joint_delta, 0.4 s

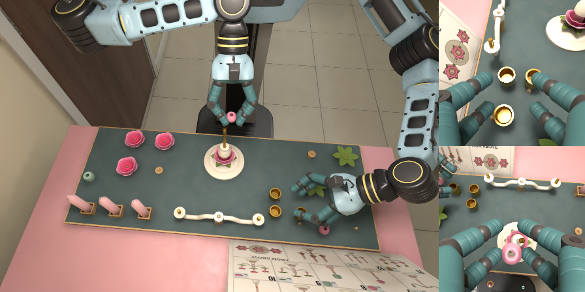R joints 84 24 -78 121 -124 100 -5, 451 -12 227, 56 5 -83, 9 -100 0, 13, tips 19 -16 130, 19 13 129, -19 18 131, -19 -18 131. L joints 65 40 -69 61 118 -70 11, 586 162 97, 4 -74 -68, -100 -6 0, 39, tips 19 28 131, 19 -28 131, -19 -28 131, -19 28 131. Torso joints 686. Base. Camera 783 -6 696, -48 -5 -87, -9 100 -1

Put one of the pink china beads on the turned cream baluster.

R500500500500500500500499t500500500i500501500m500496498r500504498 L483548485490496620580500t500500500i500500500m500499500r500500500 B500500500
